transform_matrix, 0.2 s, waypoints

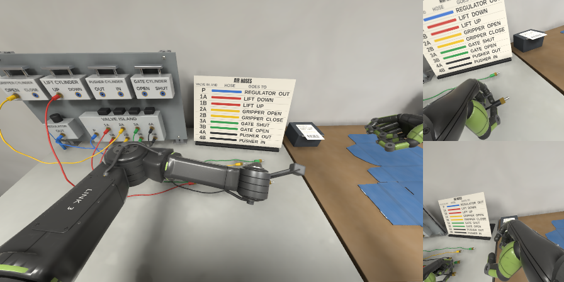R 412 -438 1087, 15 77 -62, 98 -18 1, 15, tips 17 25 106, 17 68 107, 6 43 74, -10 40 66, -21 39 59. L 402 -185 889, 1 -39 -92, -100 -3 1, 0, tips 18 -37 105, 19 -58 107, 7 -45 63, -10 -43 56, -22 -41 51. Base. Camera 106 -5 1345, 76 -1 -65, -2 -100 0
right matrix: 0.105 0.983 0.149 0.412 0.614 -0.182 0.768 -0.438 0.782 0.011 -0.623 1.087; gripper: 0.015; thumb: 0.017 0.025 0.106; index: 0.017 0.068 0.107; middle: 0.006 0.043 0.074; ring: -0.010 0.040 0.066; little: -0.021 0.039 0.059
left matrix: 0.034 -0.999 0.007 0.402 -0.921 -0.034 -0.387 -0.185 0.387 0.007 -0.922 0.889; gripper: 0.000; thumb: 0.018 -0.037 0.105; index: 0.019 -0.058 0.107; middle: 0.007 -0.045 0.063; ring: -0.010 -0.043 0.056; little: -0.022 -0.041 0.051
base: 0.000 0.000 0.000

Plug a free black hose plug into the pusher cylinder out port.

right matrix: 0.105 0.983 0.150 0.412 0.613 -0.183 0.769 -0.438 0.783 0.011 -0.622 1.086; thumb: 0.017 0.026 0.106; middle: 0.007 0.043 0.075
left matrix: 0.143 -0.989 0.042 0.408 -0.905 -0.148 -0.399 -0.156 0.401 0.019 -0.916 0.926; thumb: 0.020 -0.057 0.092; index: 0.023 -0.038 0.092; ring: -0.011 -0.042 0.056; little: -0.021 -0.041 0.052
